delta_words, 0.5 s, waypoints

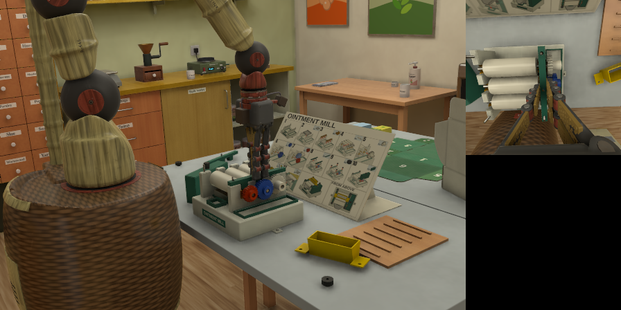R 38 398 1230, 0 100 0, 56 0 -83, 13. Base. Camera 1254, -2 28 96, 100 6 0

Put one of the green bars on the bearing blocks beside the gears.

R up 1 ccw 1 open 11 B501500500
